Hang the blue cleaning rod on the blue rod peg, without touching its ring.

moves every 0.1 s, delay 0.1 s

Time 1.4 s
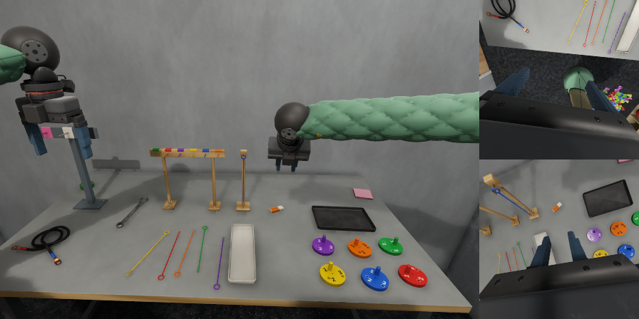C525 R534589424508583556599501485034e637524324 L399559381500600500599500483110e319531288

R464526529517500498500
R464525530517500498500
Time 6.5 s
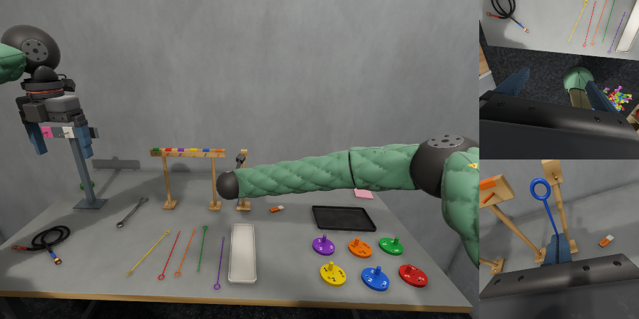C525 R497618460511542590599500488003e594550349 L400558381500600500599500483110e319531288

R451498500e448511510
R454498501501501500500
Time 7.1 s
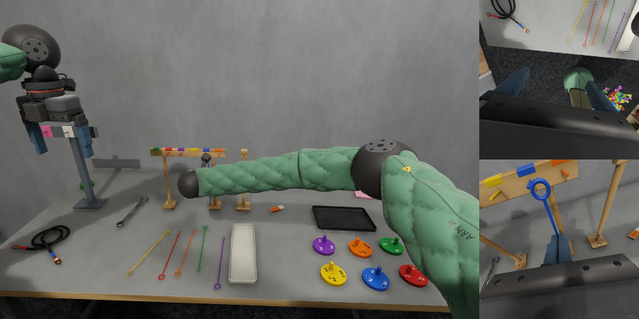C525 R470619461512542590599500487003e570554353 L400558381500600500599500483110e320530288

R499498507
hold
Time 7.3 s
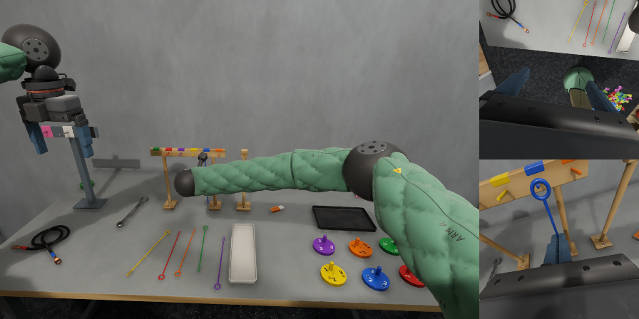C525 R468619463512542590599500487003e567554354 L400558381500600500599500483110e320530288

R501498499
hold
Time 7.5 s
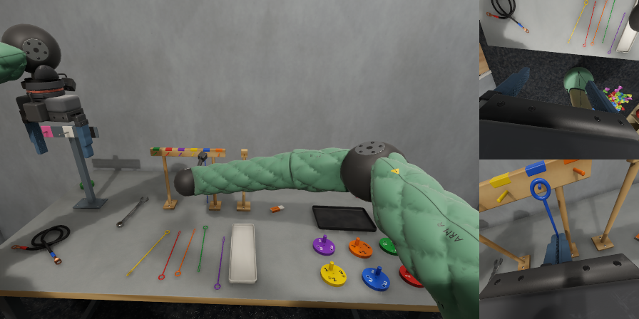C525 R468619464511542590599500487003e566555354 L400558381500600500599500483110e320530288

R501498500
R501500503
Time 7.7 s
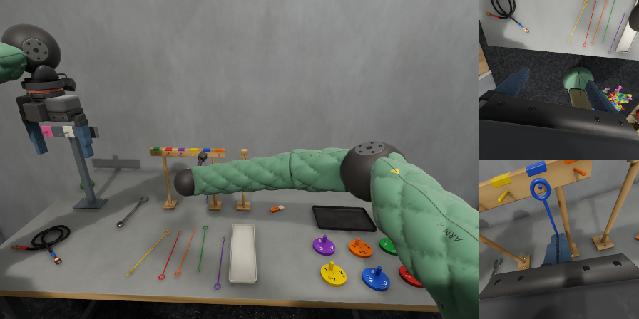C525 R468619465511542590599500487003e566555354 L400558381500600500599500483110e320530288

R500501507
R500501510
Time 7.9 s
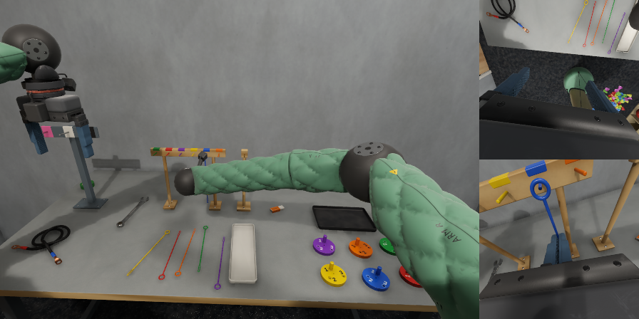C525 R468619466512542590599500487003e565555354 L400558381500600500599500483110e320530288

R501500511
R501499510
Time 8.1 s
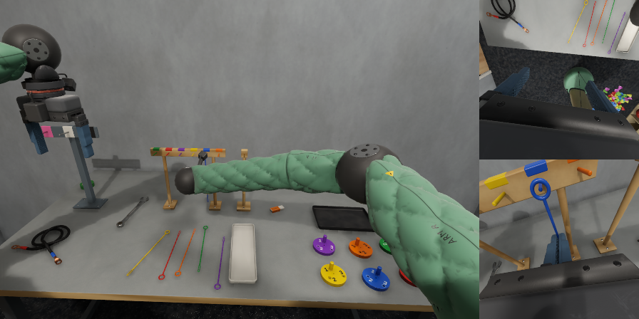C525 R467619468512542590599500487003e564556354 L401558381500600500599500483110e320530288

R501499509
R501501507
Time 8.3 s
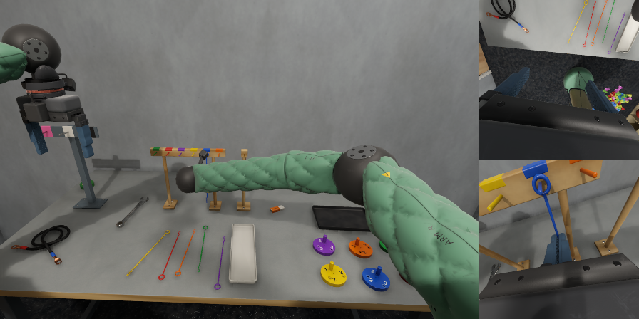C525 R468620471512542590599500487003e563557354 L401558381500600500599500483110e320530288

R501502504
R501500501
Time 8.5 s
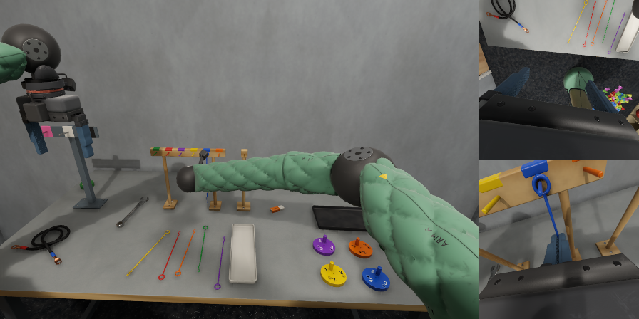C525 R468621473512542590599500487003e562558354 L400558381500600500599500483110e320530288

hold
R502498500
hold
R502498500499500500532
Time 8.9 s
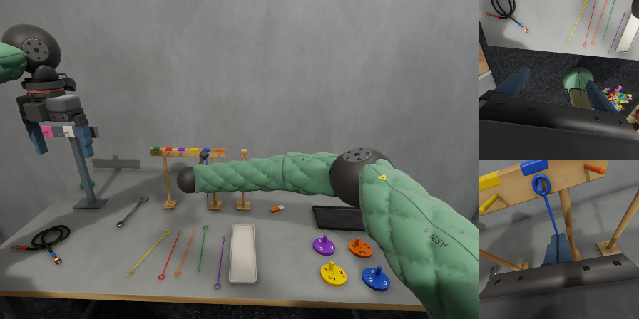C525 R467621473511541590599500487003e561558354 L401558381500600500599500483110e320530288

hold
hold
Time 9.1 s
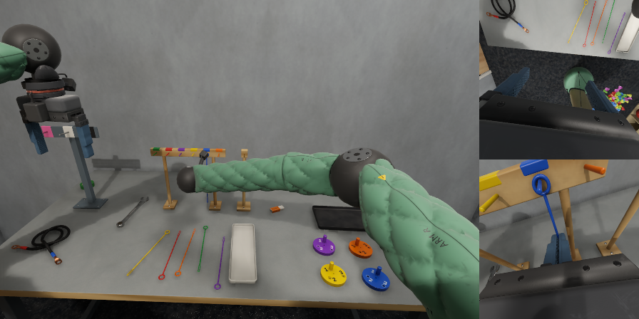C525 R468621473511542590599500487004e561558354 L401558381500600500599500483110e320530288

R501498499
hold
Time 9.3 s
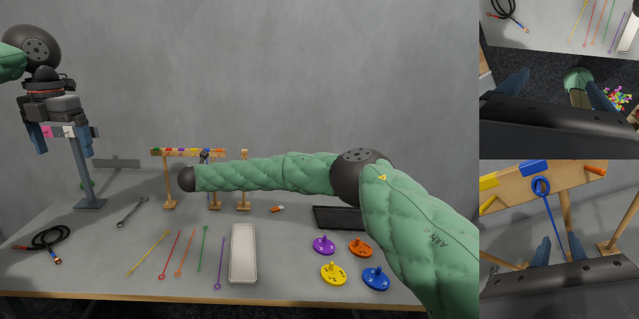C525 R468621473512542590599500487035e561558354 L401558381500600500599500483110e320530288

hold
R501498497
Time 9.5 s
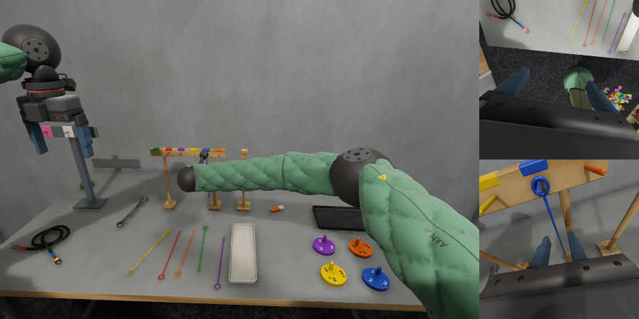C525 R468621473511542590599500487035e561558354 L400558381500600500599500483110e320530288

R500496490
R499494481
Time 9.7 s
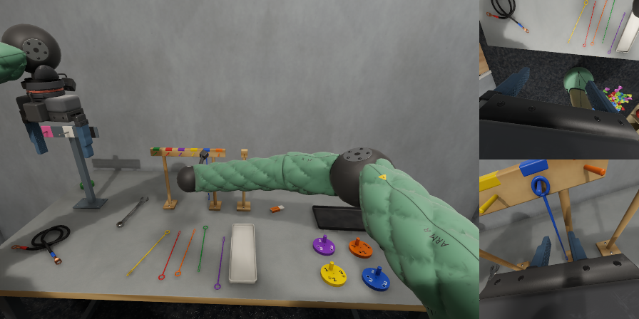C525 R468621473511542590599500487035e561558354 L400558381500600500599500483110e320530288

R498492473
R496490466
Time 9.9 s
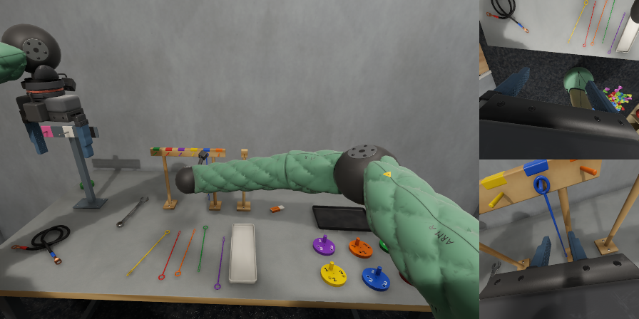C525 R467620468511542590599500487035e563556354 L401558381500600500599500483110e320530287

R495489460
R495488457
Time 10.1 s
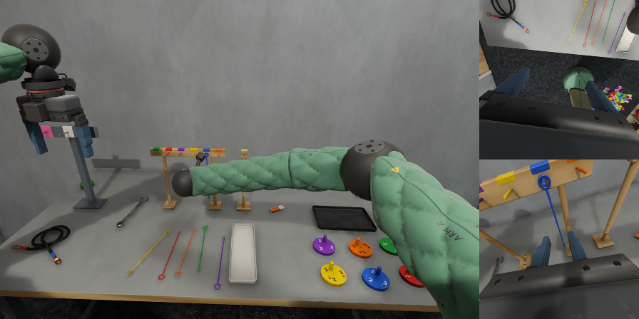C525 R466618460511542590599500488035e566554354 L400558381500600500599500483110e320530288

R496490463
R497493473
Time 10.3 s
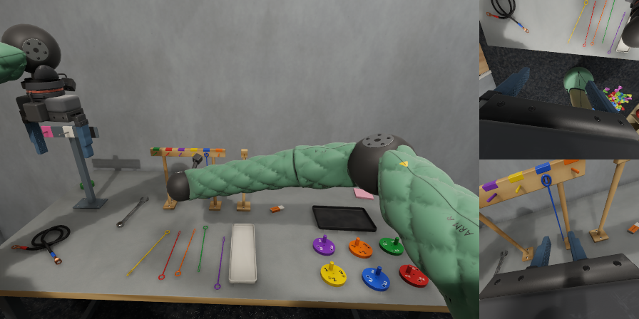C525 R465615452511542590599500488035e568551353 L400558381500600500599500483110e320530288

R499495486
R501497495
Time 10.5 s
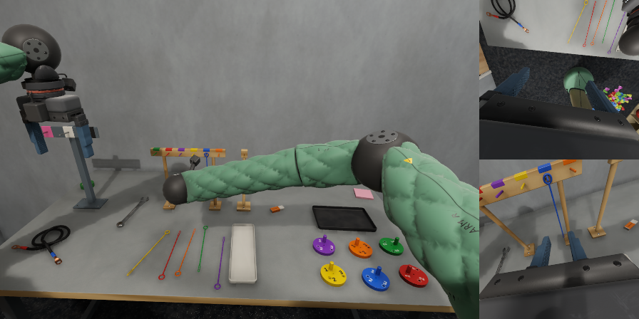C525 R464614447511542590599500488035e570549353 L400558381500600500599500483110e320530288

hold
hold
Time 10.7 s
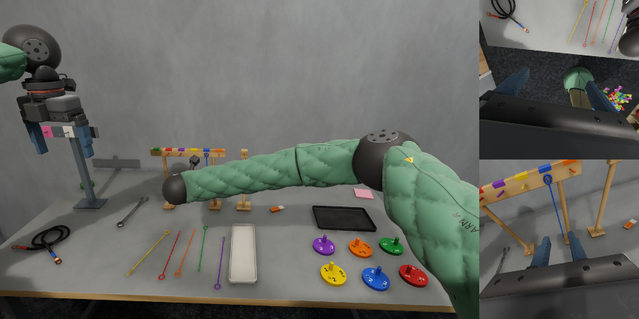C525 R464614447511542590599500487035e570548353 L400558381500600500599500483110e320530288

hold
hold
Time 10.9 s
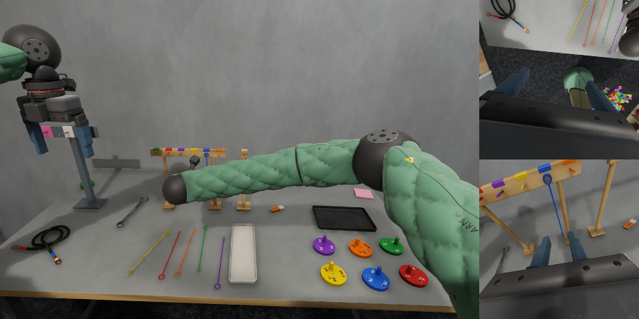C525 R464614447511542590599500487035e570548353 L400558381500600500599500483110e320530288

hold
hold
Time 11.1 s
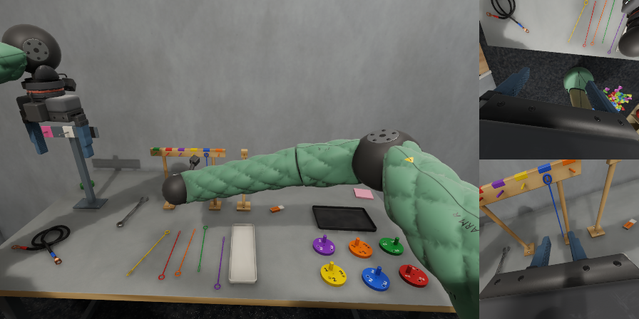C525 R464614447512542590599500487035e570548353 L400558381500600500599500483110e320530288

hold
hold
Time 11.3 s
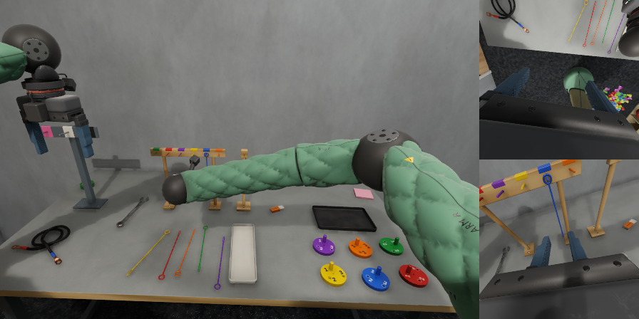C525 R464614447512542590599500487035e570548353 L400558381500600500599500483110e320530288

done
